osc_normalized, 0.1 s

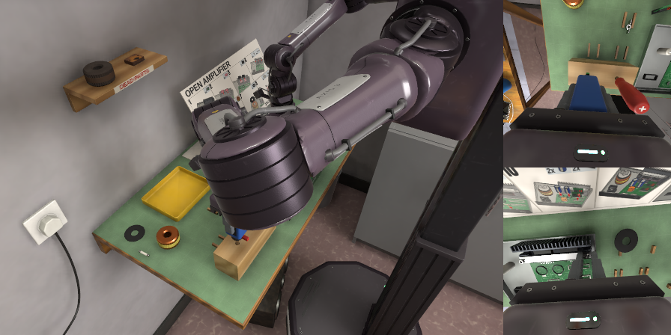R 423 -106 59, 0 -1 -100, -1 -100 1, 15. L 322 319 160, -1 0 -100, -2 -100 0, 42. Base. Camera 33 731 804, 37 -62 -69, -86 -51 -1

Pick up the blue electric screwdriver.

[-0.042, -0.070, 0.041, 0.000, 0.000, 0.000, 0.73, -0.001, 0.003, 0.101, 0.000, 0.000, 0.000, 0.39, 0.000, 0.000, 0.000]
